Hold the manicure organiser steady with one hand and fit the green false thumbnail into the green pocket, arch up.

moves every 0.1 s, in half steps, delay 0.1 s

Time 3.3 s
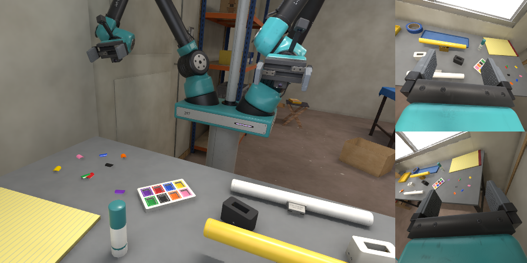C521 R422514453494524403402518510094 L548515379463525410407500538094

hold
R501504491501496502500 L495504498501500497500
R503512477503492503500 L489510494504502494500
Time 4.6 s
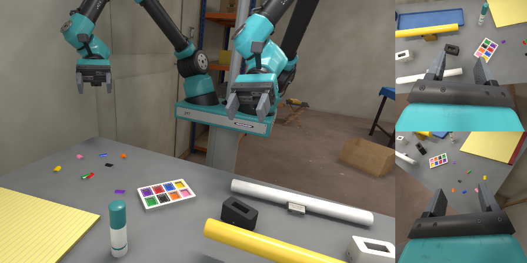C521 R429536413533548419407502463066 L526535368462557427419517556060

R517554417514470513500 L452554474518522490500
R517554417514468513493 L450556473517524493490
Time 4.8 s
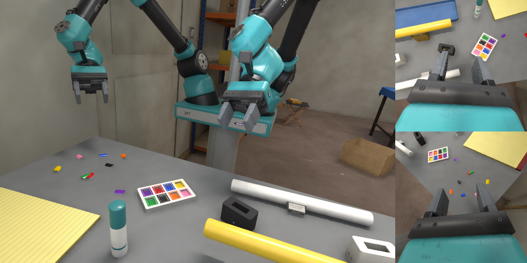C521 R431542404539554426412499453059 L521541365459563434424517563051

R520556418514468513500 L451558475516524497500
R519560421514470513494 L453560476513524501492
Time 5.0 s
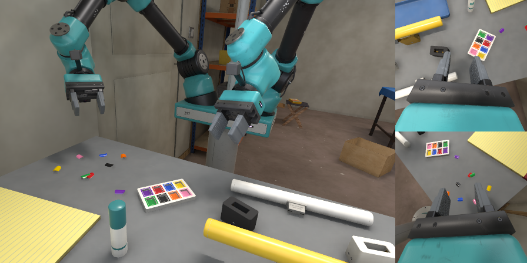C521 R433548395545560434419498442052 L515547362455568442430515570041

R520562424514470513500 L456560477512526503500
R519564427514470513500 L456560477511526506500
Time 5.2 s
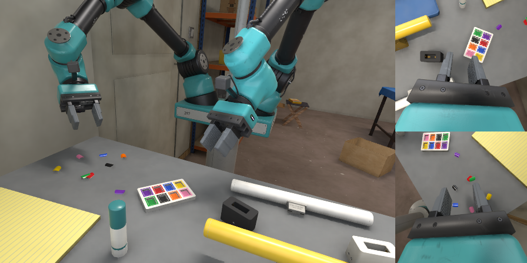C521 R435554386550566443426498433046 L510554360450570449437511577034

R519564438514472512500 L464558481508524510500
R520562448513474510500 L469552483506520510500
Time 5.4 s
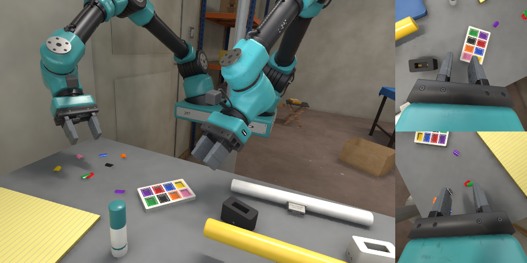C521 R437561378552571453434498425046 L505560358444571458445506583034

R514550466508480510500 L479538487504516509500
R510536483505488507500 L489528494503510507500
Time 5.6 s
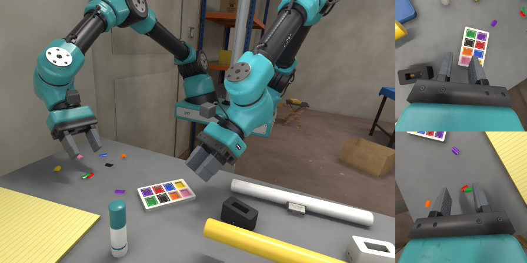C521 R439568373554575461442500419046 L502565356439570463450502587034

R506518493503494503500 L498514496502504506500
L497506499501502502500
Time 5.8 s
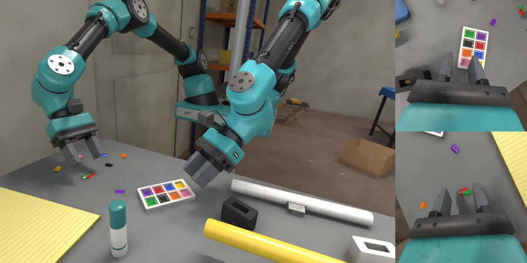C521 R439571372554577464445500417046 L502568356436569465453500588034

L500500500
hold
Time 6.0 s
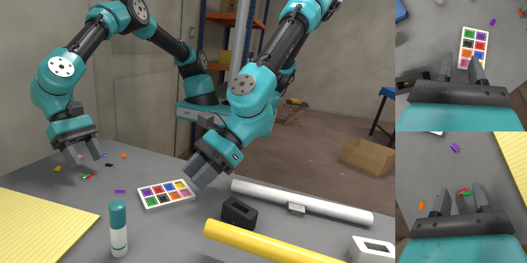C521 R440571372554577465445500416046 L501568355435568466453500588034

hold
hold
R504502500498502501484
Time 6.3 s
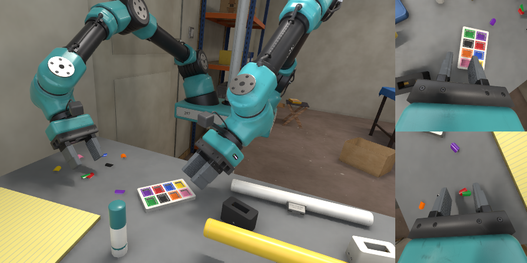C521 R440571372554577465445500416046 L501568355435568466453500588034

R511506500496504502469
R513510501496506502500
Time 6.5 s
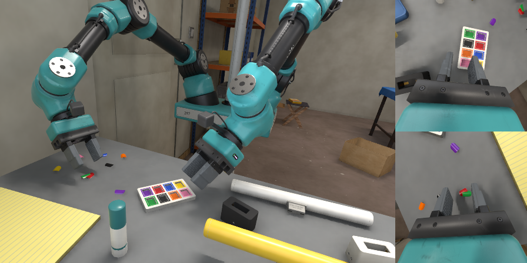C521 R440571372553577464445500417041 L501568355435568466453500588034

R513514501495508504479
R511518500495508504500
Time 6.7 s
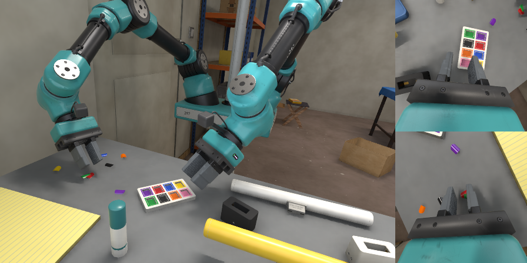C521 R442573372551577461442498418018 L501568355435568466453500588034

R508518499495506504500
R506518500496506502500
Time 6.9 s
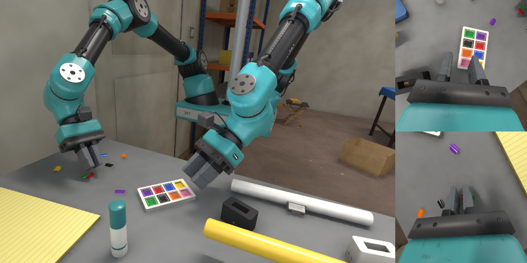C521 R443575372549577459440495420011 L501568355435568466453500588034

R504514500496506502500
R500510500
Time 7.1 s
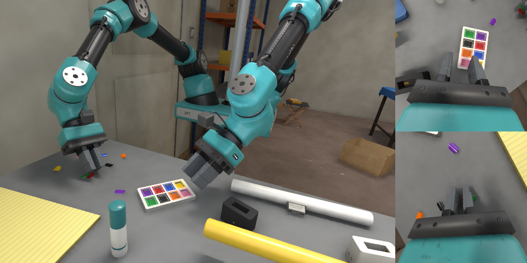C521 R443577372548576456438494422011 L501568355435568466453500588034

R500508500
R500508500
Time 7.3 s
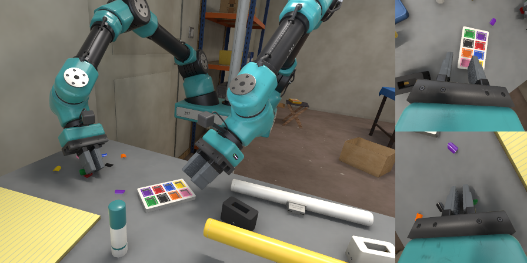C521 R443577372547576455438493422011 L501568355435568466453500588034

hold
hold
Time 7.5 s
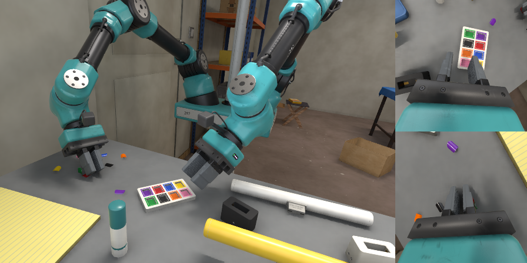C521 R443578372547576456438493422011 L501568355435568466453500588034

hold
hold
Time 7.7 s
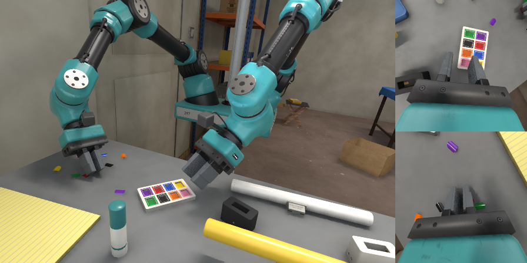C521 R443578372547576456438493422011 L501568355435568466453500588034

hold
hold
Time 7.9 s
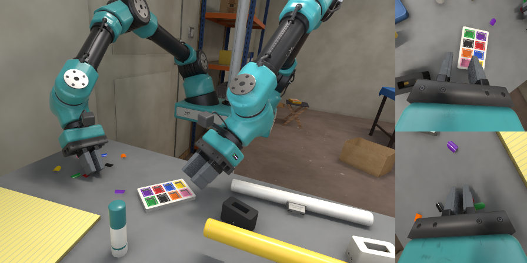C521 R443578372547576456438493422011 L501568355435568466453500588034

R499500498497506499500
R499496498497514497500
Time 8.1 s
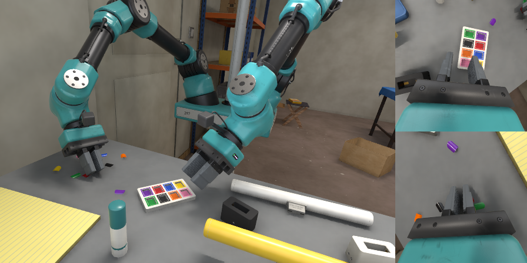C521 R443578372547576455437493423011 L501568355435568466453500588034

R497492499496522495500
R497486497495528493500
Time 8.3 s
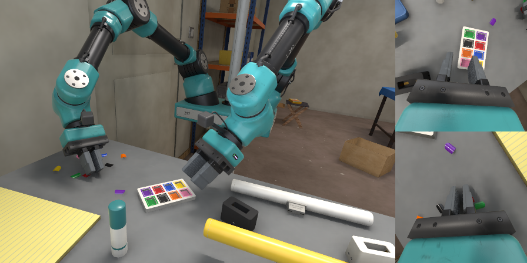C521 R443577372546575452434493425011 L501568355435568466453500588034

R495486498495532493500
R495486498495534493507
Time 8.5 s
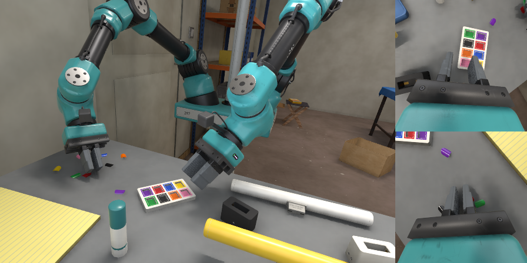C521 R443576371542573446426493433011 L501568355435568466453500588034

R493486499496536495500
R493486499496536495508
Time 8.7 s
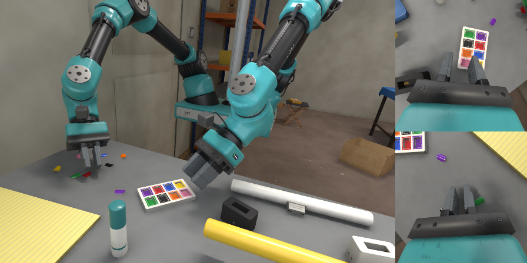C521 R442574371535571439416494446018 L501568355435568466453500588034

R492486497496534495500
R490490498497534497505
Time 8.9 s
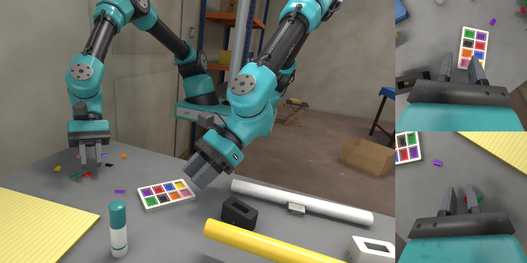C521 R442573371529570434411495455022 L501568355435568466453500588034

R491488499498534496500
R488488498498534496504
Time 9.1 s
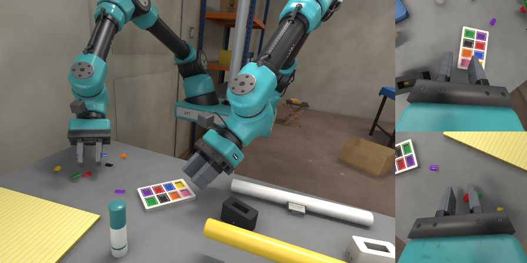C521 R441572371522569430406495466027 L501568355435568466453500588034

R488490498499534498500
R488492498499534498505
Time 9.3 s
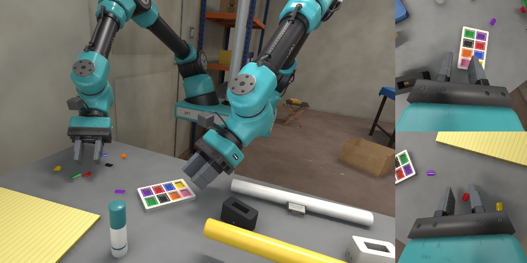C521 R439570371511568427402497482031 L501568355435568466453500588034

R488492498501536497500
R484494498501536497505
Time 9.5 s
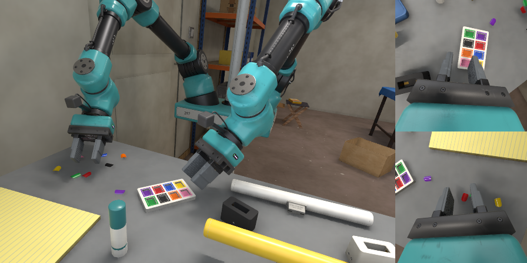C521 R438569370502568426400498495036 L501568355435568466453500588034

R484496498501534497500
R484498498502534499507
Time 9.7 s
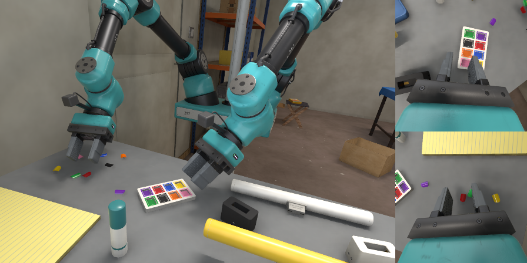C521 R436569370493568427400499509041 L501568355435568466453500588034

R487500499504534498500
R487504499504534498500
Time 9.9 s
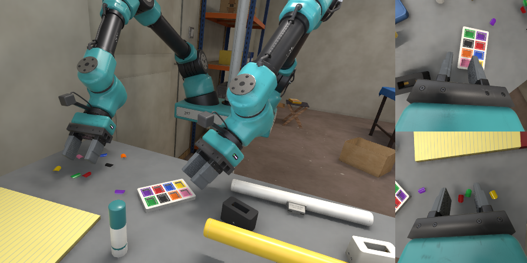C521 R434569370484569429402499521048 L501568355435568466453500588034

R484508498504534498500
R488508497504534498500
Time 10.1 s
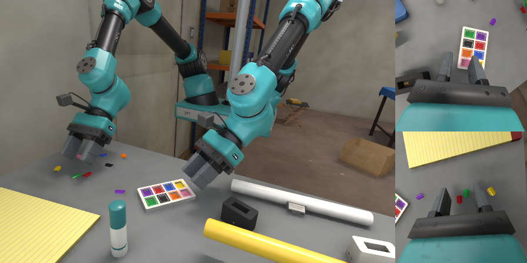C521 R433569370476570433406500534048 L501568355435568466453500588034

R488508498506532498500
R493508499506528498500
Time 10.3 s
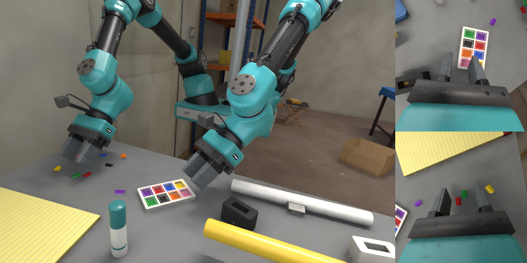C521 R432570370468571438411500545048 L501568355435568466453500588034

R496508500504520498500
R498506501502510499500
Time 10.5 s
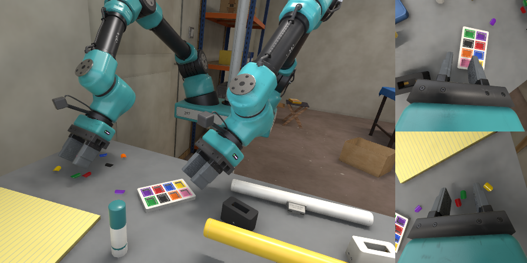C521 R431571370464573441415500552048 L501568355435568466453500588034

R498500501500504500500
hold
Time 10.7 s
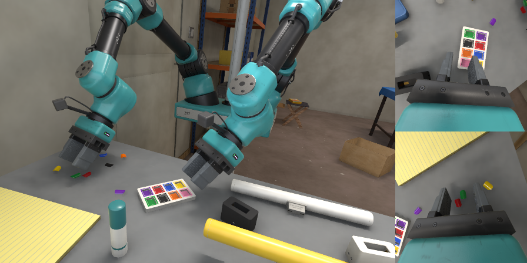C521 R431572370462573444417500556048 L501568355435568466453500588034

hold
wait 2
R498506496500500500484 L495508498500500500489
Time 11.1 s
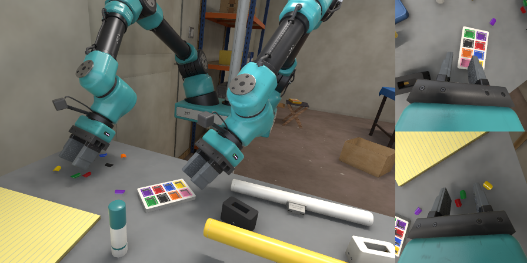C521 R431571370461573444417500556048 L501568355435568466453500588034

R497512493500500500475 L488516497500500500482
R496520491500498500500 L485526495
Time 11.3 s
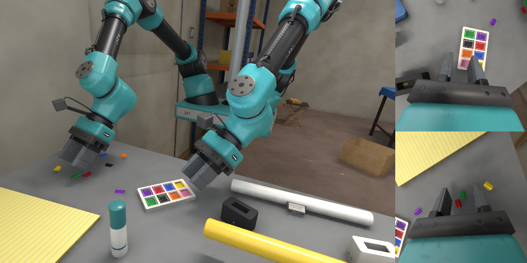C521 R430572369461573444417500556041 L501569355435568466453500588028

R497522493 L485530495
R498524494500498500500 L491530495
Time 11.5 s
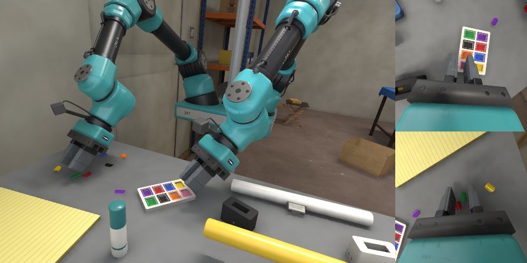C521 R430574368462573443417500556024 L499572355435568466453500588016

R497518499500498500500 L495526498
R498512501 L498518501
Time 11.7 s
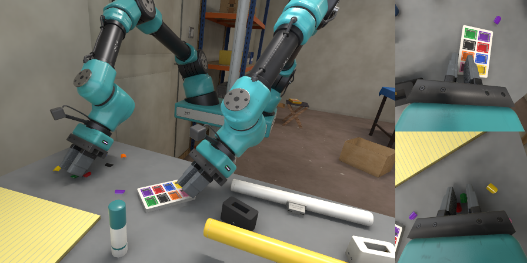C521 R430576368462573443417500555023 L498575354435568466453500588016

R500508500 L500510500500502500500
hold
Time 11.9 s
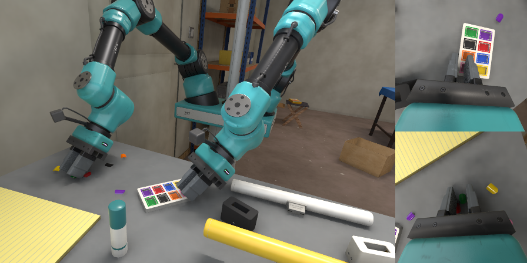C521 R430578368462573443416500555023 L498577354435568466453500588016

L500502500
hold
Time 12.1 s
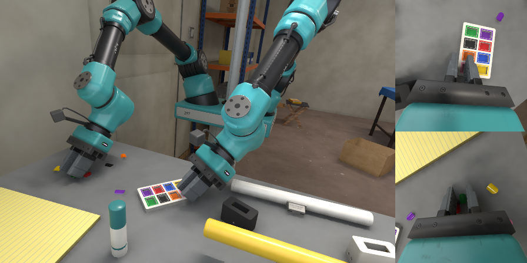C521 R430578368462573443416500555023 L498577354435568466454500589016

R500504500
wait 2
R500504500500500500490 L498500501500500500492
hold
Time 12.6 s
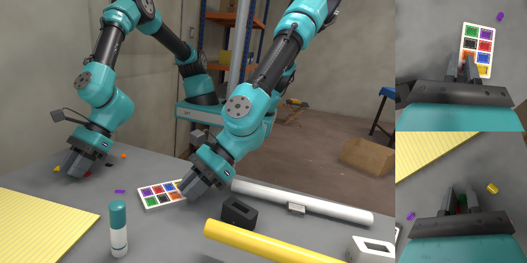C521 R430578368462573443416500555023 L498577354435568466454500589016

hold
hold
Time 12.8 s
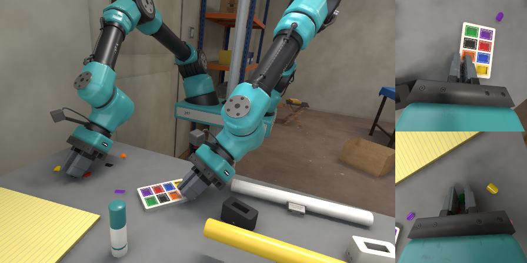C521 R430578368462573443416500555014 L498577354435568466454500589009

hold
L500500500500500500497
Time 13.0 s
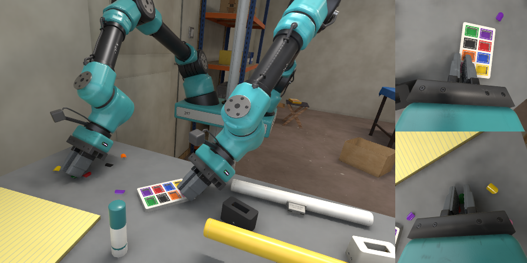C521 R430578368462573443416500555014 L498577354435568466454500589008

hold
hold
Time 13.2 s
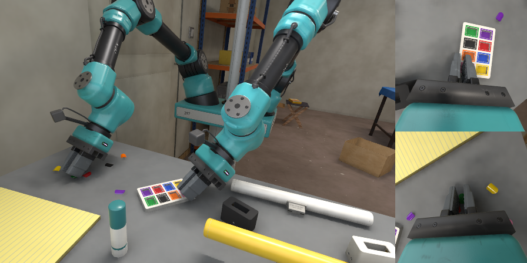C521 R430578368462573443416500555014 L498577354435568466454500589008

R504494498498494501500
R507482497496488500500
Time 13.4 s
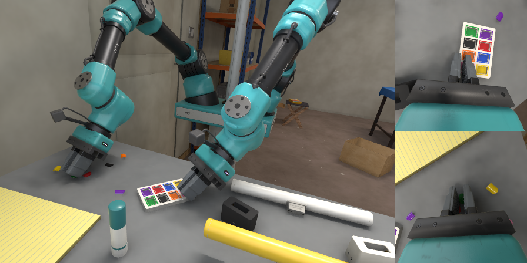C521 R430578368463573443416500555014 L498577354435568466454500589008

R522464491492480501500
R535454485488472503500
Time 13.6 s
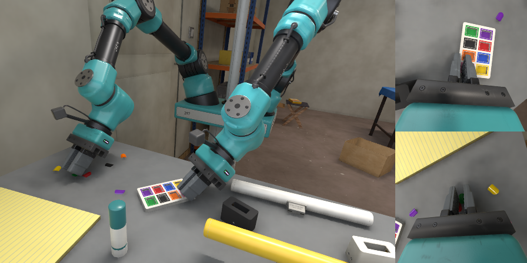C521 R430576368465572440414501551014 L498577354435568466454500589008

R552458478487468501500
R559468475491466499500
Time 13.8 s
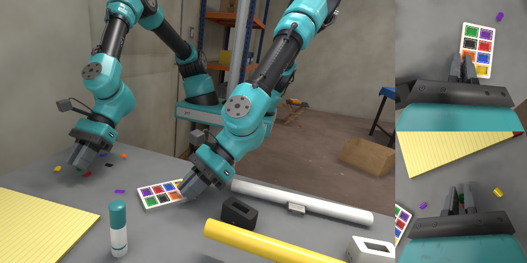C521 R434571366471569434409502542014 L498577354435568466454500589008

R565476475493464499500
R566482472493462499500
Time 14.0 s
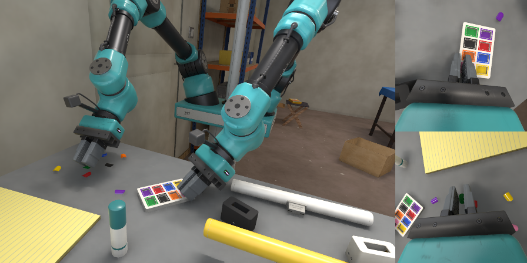C521 R442567363482566427404503527014 L498577354435568466454500589008

R568486471496462500500
R569490473498464501500
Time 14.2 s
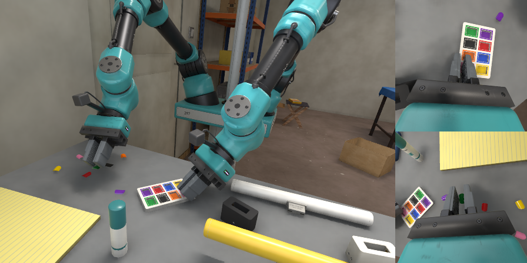C521 R450565360493565424401504513014 L498577354435568466454500589008

R563494474498468501500
R557500476500470500500
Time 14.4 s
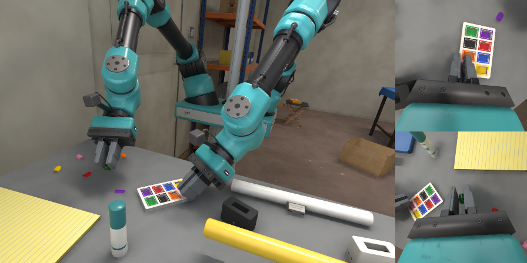C521 R455564358500564423400504503014 L498577354435568466454500589008

R557502476503470501500
R565504473505468502500
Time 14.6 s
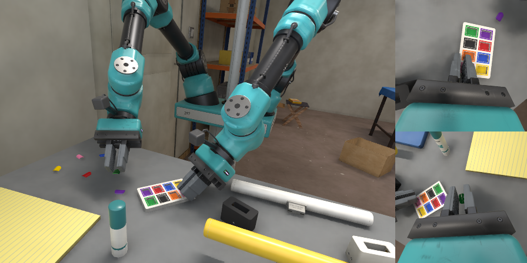C521 R461564355509564423400504492014 L498577354435568466454500589008

R571510472506466504500
R569516473507466506500
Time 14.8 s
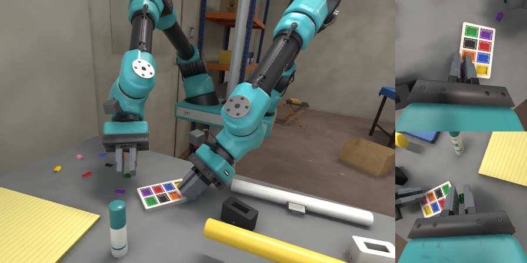C521 R470565352520566427403503477014 L498577354435568466454500589008

R562522476508470508500
R546526481508476508500
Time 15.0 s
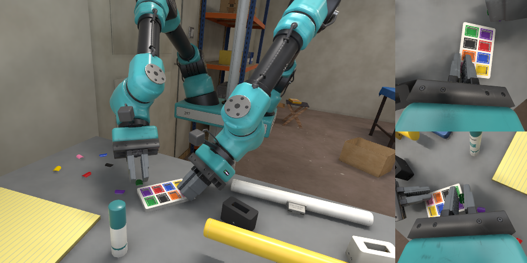C521 R476567350525568431406502467014 L498577354435568466454500589008

R531526487507482506500
R517524495506490504500
